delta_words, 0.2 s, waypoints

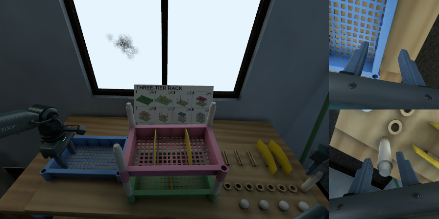R 557 541 317, 0 100 0, -68 0 74, 40. L -360 502 366, 0 100 0, -3 0 -100, 50. Base. Head -22 37. Camera 662, 0 60 80, 100 0 0

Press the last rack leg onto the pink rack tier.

R down 8 tipaway 0 L right 0 B500500500
